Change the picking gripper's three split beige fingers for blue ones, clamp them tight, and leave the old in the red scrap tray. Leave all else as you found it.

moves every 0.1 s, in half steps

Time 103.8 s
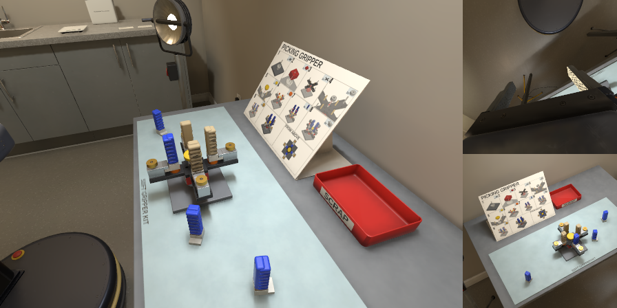C537 R384555302499600500503500600110e330447344

hold
B503499502
B510498506
B520495511
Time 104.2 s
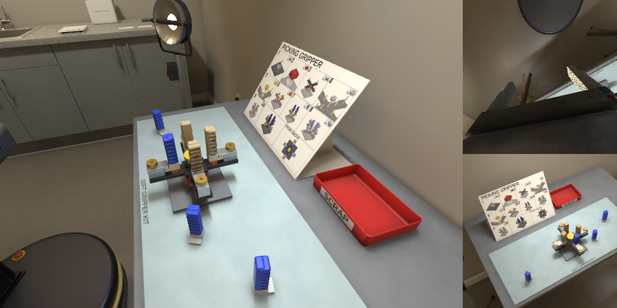C537 R387555302500600500502500600110e332447343

B531493516
B540491521
B548489526
B554488529
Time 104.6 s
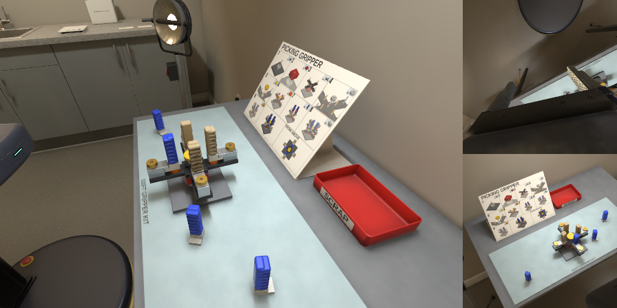C537 R405555304500600500496500600110e349447341

B559487532
B564486535
B565486535
B565486535
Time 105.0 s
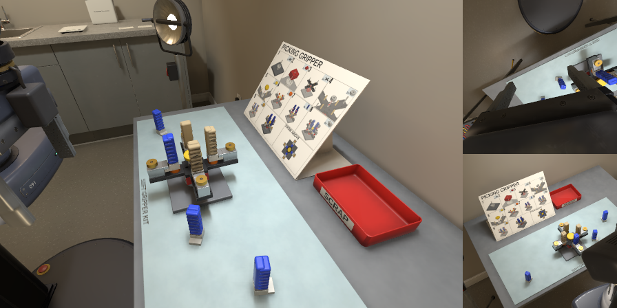C537 R438555309499600500486500599110e377447340

B565486535
B562487533
B556488530
B550489527
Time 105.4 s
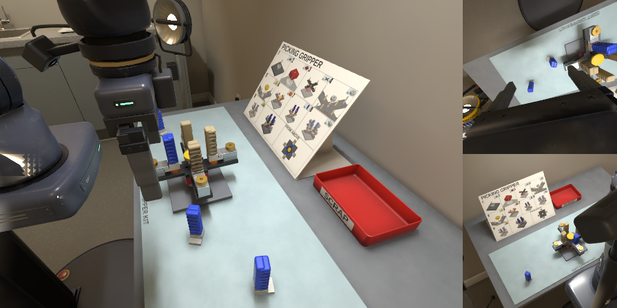C537 R469555317499600500476500597110e405447342

B543490524
B534492519
B524494513
R496498500 B515497508
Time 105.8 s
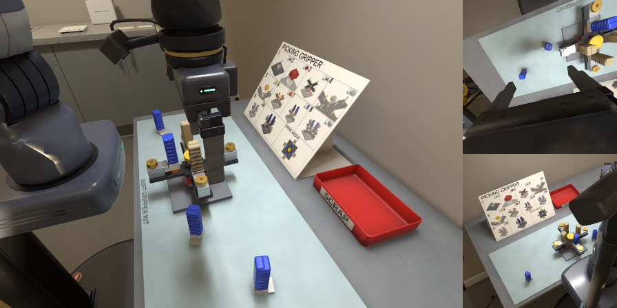C537 R486555323499600500470500595110e421447345

hold
hold
hold
hold
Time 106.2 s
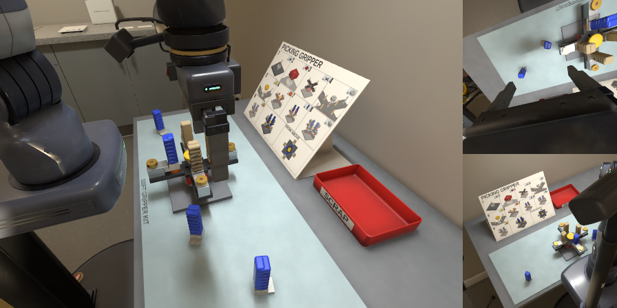C537 R487555324499600500470500595110e423447345

R496506510500530500460
R490512524500562500460
R485516532499584498460
R485518537501594497460
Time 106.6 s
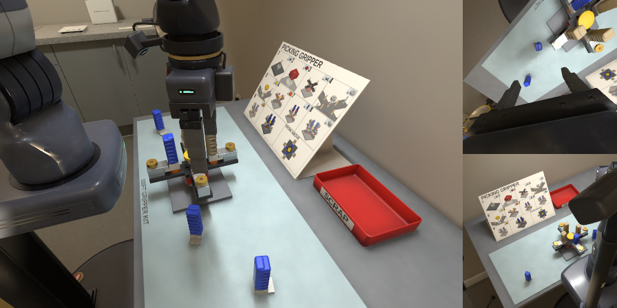C537 R485558329500600499519501598082e422446346

R483520537502600499460
R485520537503600501460
R485518537502600499464
R485518537500600500500
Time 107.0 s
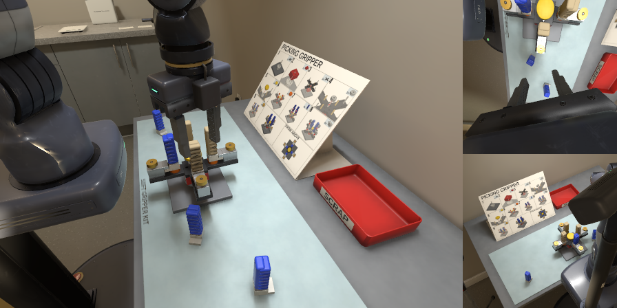C537 R482562337500600500581500559046e421446348

R483520537500600500500
R485520537502600499500
R486516530502586499500
R488512524502568499500
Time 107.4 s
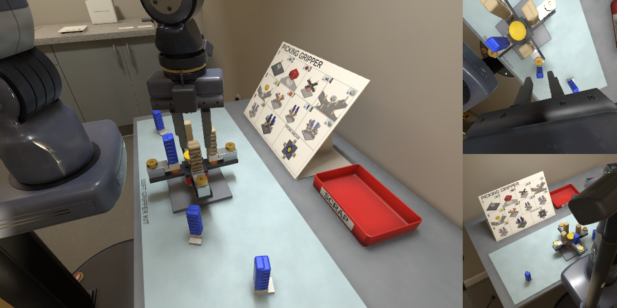C537 R479566344500600500600500502033e421446349

R493506514500540500500
hold
hold
hold
hold
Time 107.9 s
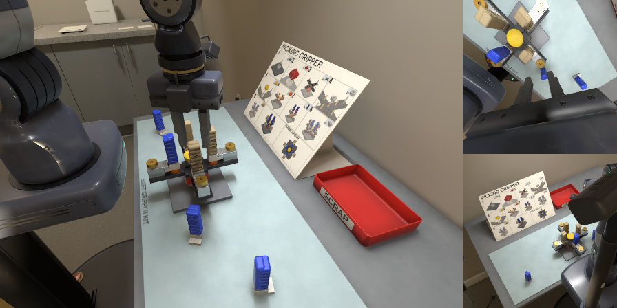C537 R478567346500600499599500484033e421446350

R502516499502524499500
R502532499502552499500
R502544499501574502500
R504550498500586500500
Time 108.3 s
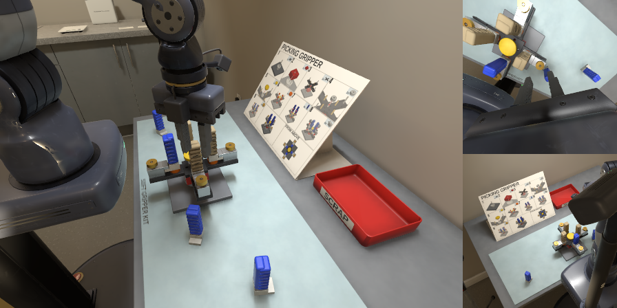C537 R479573346500600500587500452033e427447349

R502552499500590500500
R500550500500592500500
R500548500500584500500
R500546500500570500500
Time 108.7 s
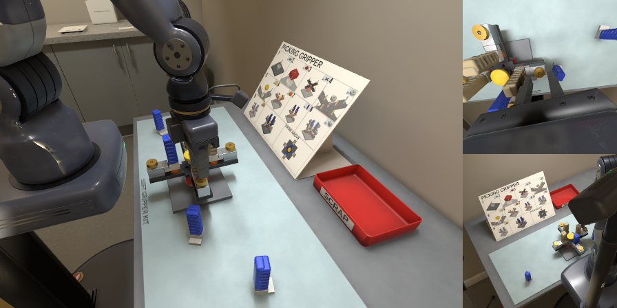C537 R479584346499600500539500408033e439451349

R500540500500544500500
R500530500499518498500
R497516499
R499504498
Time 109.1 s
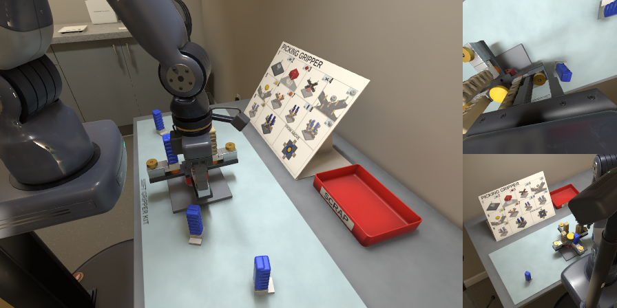C537 R479591346500600500519500402033e446454348

R500500500
R500500500
R500500500502500499467
hold
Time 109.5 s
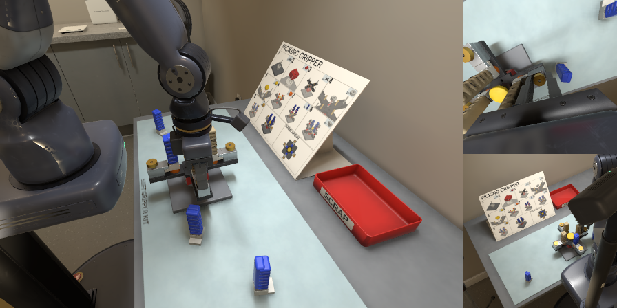C537 R479591346500600500519500402025e446454348

hold
hold
R499500498498492501500
R499498498498454501500
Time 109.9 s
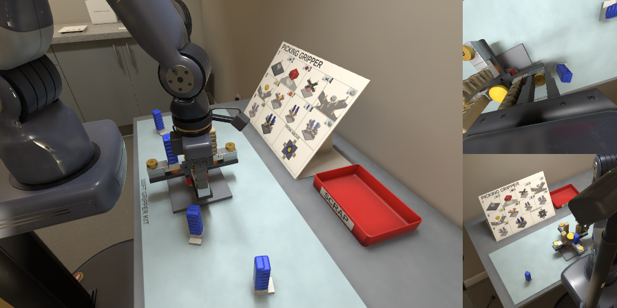C537 R479591346500600500521500402024e446454348

R499498498500414500500
R499498498500394500500
R498498496500390500500
R498498496499390498500
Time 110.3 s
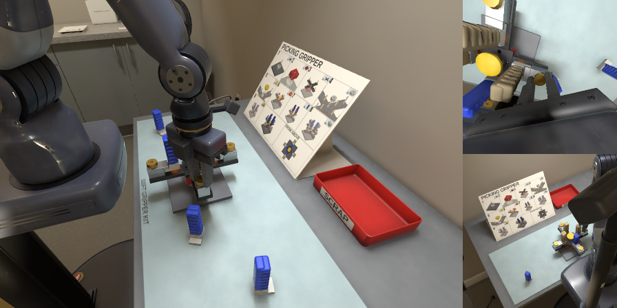C537 R479591346500600501586500450024e446454348

R498498496499390498500
R498498496497390499500
R500498496497388499500
R500498496499392498500
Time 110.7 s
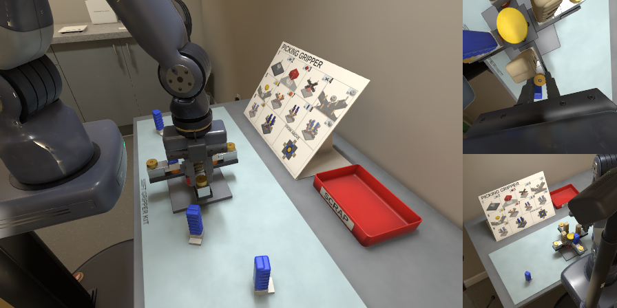C537 R479591346500600500596500529024e446454348

R500498496499390498500
R501498497499390498500
R501498497499390498500
R501498497499390498500
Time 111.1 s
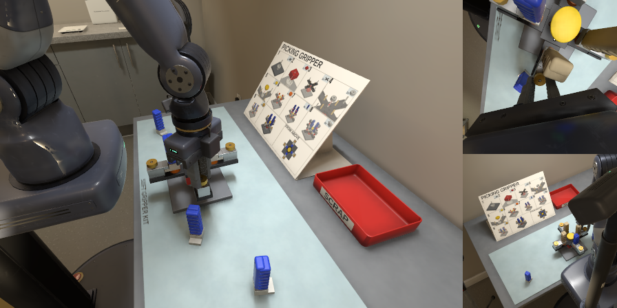C537 R479591346500600501544500590024e446454348

R501498497499390498500
R501498497499390498500
R501500497499390498500
R501498497499390498500
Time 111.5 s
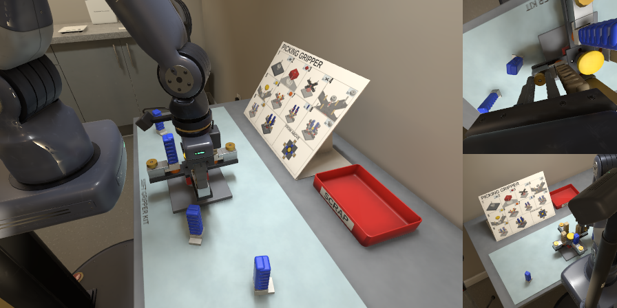C537 R479591346500600501464499593024e446454348

R501498497497390499500
R501498497497392499500
R502498499499390498500
R502500499499392498500
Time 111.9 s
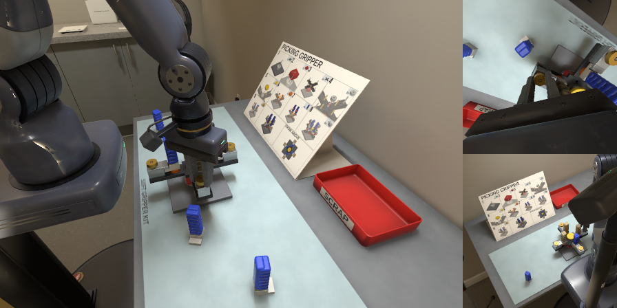C537 R479591346499600500411499547024e446454348

R502500499499390498500
R500500500499392498500
R500498500499390498500
R500498500499390498500
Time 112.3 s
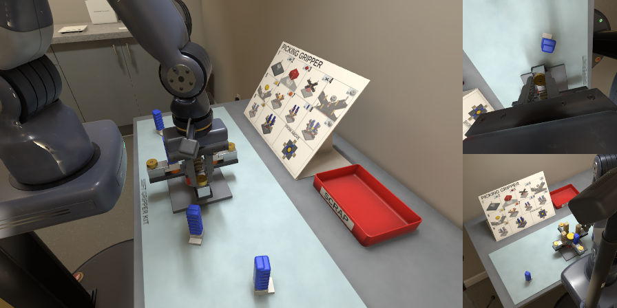C537 R479591346499600500410499457024e446454348

R499498498499390498500
R499500498501392497500
R499500498500398500500
R499500498500436500500
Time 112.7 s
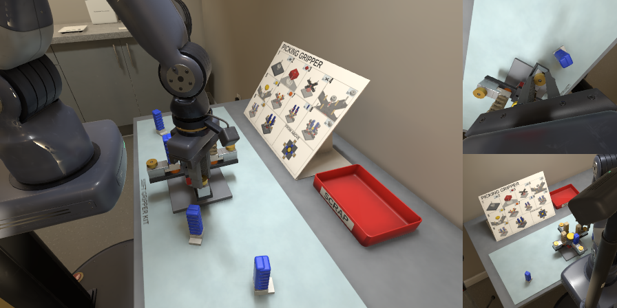C537 R479591346500600500464500407024e446454348

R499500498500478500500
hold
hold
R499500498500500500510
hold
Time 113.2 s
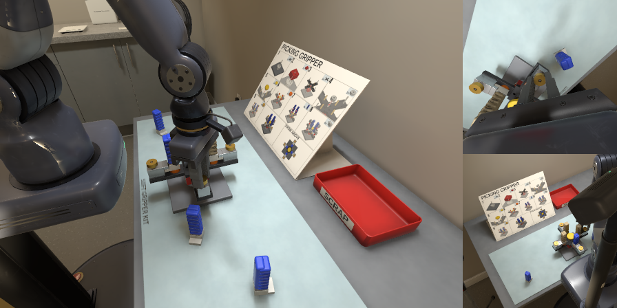C537 R479591346500600500468500405027e446454348

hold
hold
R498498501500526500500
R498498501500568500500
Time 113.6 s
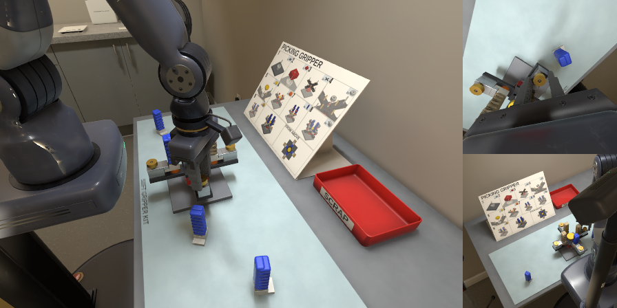C537 R479591346500600500466500406034e446454348

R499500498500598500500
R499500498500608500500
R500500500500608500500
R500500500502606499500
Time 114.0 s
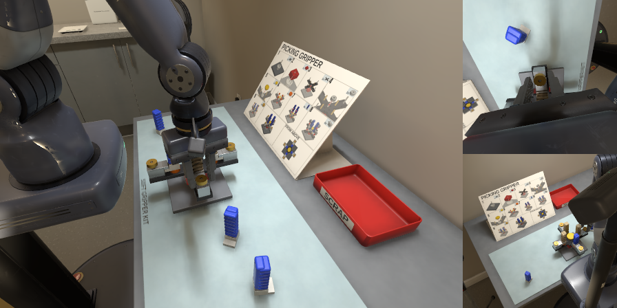C537 R479591346500600500407500462034e446454348

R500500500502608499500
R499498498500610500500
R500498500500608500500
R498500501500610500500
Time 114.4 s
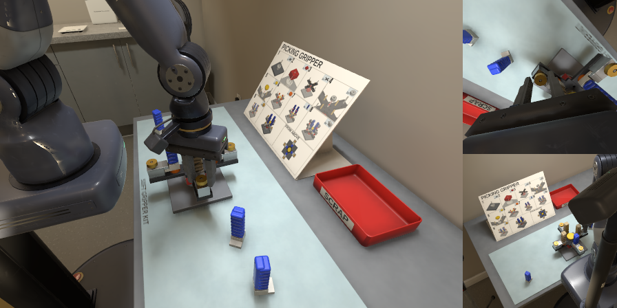C537 R479591346500600500409500541034e446454348

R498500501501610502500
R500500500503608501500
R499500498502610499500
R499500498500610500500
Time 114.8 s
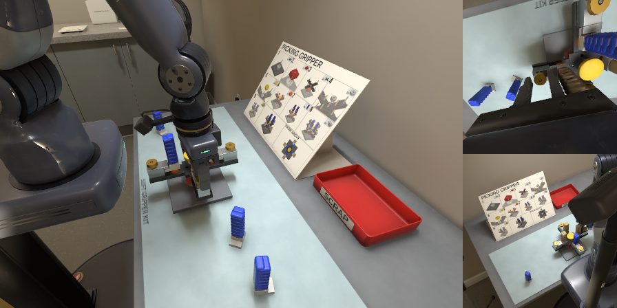C537 R479591346500600500469500595034e446454348

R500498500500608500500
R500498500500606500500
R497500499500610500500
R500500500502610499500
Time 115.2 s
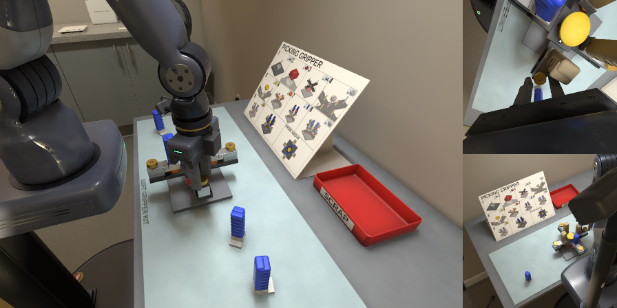C537 R479591346500600500548500588034e446454348

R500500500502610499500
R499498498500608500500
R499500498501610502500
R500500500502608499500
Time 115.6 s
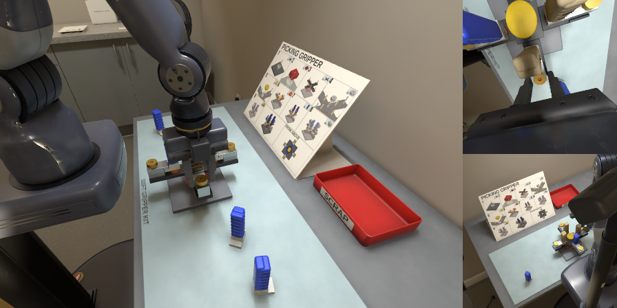C537 R479591346500600500597500524034e446454348

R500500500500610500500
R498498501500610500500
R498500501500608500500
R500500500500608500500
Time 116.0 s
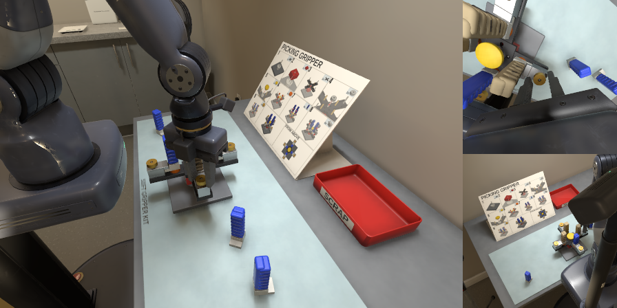C537 R479591346500600500584500446034e446454348

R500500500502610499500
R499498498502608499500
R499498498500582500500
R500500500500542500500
